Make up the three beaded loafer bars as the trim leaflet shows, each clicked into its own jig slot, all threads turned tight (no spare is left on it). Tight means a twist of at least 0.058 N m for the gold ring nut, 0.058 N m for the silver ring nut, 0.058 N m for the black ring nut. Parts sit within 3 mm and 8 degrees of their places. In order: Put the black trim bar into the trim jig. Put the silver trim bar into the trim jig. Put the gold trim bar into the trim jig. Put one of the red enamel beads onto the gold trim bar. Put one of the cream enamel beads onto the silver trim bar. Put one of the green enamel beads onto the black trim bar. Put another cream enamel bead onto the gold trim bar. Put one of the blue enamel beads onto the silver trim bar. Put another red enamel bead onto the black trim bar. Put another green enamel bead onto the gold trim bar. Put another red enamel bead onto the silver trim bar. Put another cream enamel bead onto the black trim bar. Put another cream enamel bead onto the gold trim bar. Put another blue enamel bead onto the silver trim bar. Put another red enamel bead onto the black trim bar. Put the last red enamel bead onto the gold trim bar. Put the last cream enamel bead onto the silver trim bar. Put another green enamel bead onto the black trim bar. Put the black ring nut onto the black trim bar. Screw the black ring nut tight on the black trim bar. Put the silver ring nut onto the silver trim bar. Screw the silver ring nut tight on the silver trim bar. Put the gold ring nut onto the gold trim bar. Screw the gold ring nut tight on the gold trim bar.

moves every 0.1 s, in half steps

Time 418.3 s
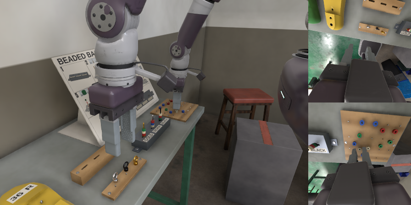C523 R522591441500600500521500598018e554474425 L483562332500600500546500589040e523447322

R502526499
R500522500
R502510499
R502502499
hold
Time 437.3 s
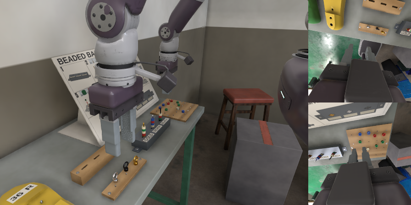C523 R513577448500600499541501591018e555469426 L483562332500600500546500589040e523447322

R533526597
R529536585502498499500
R524546568503496501500
R513546542
R506538519
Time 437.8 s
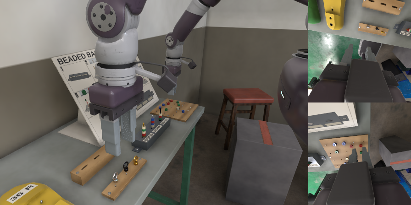C523 R519588468500600499538501592018e558480439 L483562332500600500546500589040e523447322

R504524505502498499500
R502512499
hold
hold
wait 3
R499498498
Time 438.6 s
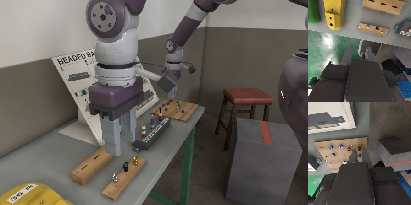C523 R519592469500600500537500593018e557483440 L483562332500600500546500589040e523447322

hold
R501498497
hold
hold
R501512497
R501524497
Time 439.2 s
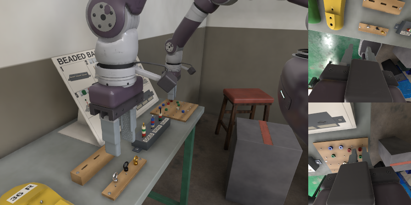C523 R519594468500600500537500593018e557484440 L483562332500600500546500589040e523447322

R502520499
R502510499
R502502499
hold
hold
R500498500500500500482
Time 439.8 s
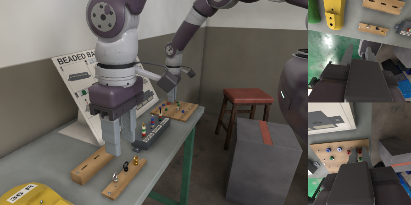C523 R519596469500600500537500593018e556486440 L483562332500600500546500589040e523447322

hold
hold
hold
R503496497
R503486497
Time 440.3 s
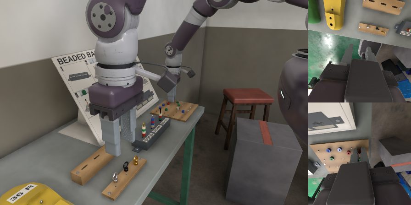C523 R519596469500600500537500593010e556486440 L483562332500600500546500589040e523447322

R501472497
R501458496
R498448488500502500500
R492440467
R487436445500504500500
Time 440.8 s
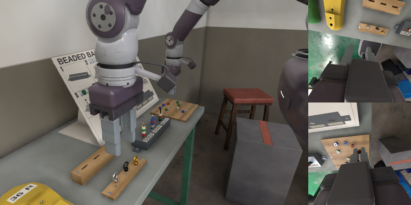C523 R518584465499600500538500592010e557476436 L483562332500600500546500589040e523447322

R482446424
R479460408497504499500
R475472401497504499500
R474482397
R474490397498504501500
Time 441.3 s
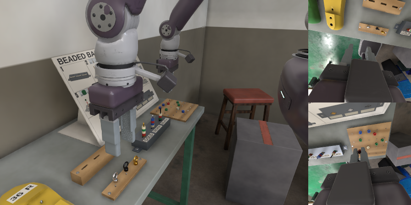C523 R512574441500600501541499591010e555465421 L483562332500600500546500589040e523447323

R474496399
R475500403498504501500
R479504414
R486510435498502501500
R490514457498502501500
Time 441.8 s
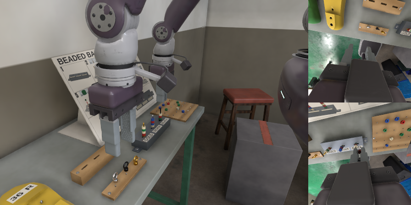C523 R506575417500600500544500590010e551465408 L483562332500600500546500589040e523447323

R496512480500502500500
R500508494500502500500
hold
hold
hold
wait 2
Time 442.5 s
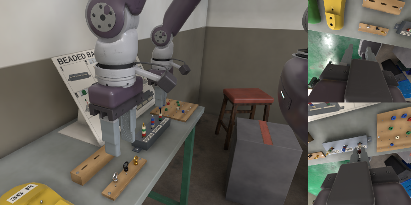C523 R505577415500600500545500589010e550467406 L483562332500600500546500589040e523447322

R503500501
hold
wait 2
R503500501
R503504501
R503508501
